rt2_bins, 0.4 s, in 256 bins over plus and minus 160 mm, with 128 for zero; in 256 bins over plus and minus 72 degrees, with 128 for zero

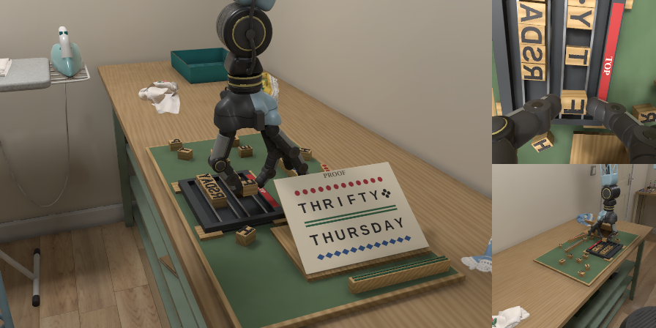R 460 189 80, 4 1 -100, 92 38 4, 26, tips 0 -26 176, 30 102 172, 0 23 178, -30 103 172. Camera 452 -630 484, 0 91 -41, 100 0 1

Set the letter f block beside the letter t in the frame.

0 128 130 128 128 128 127 237 128 128 128 128 128 128 128 128 128 128 128 128
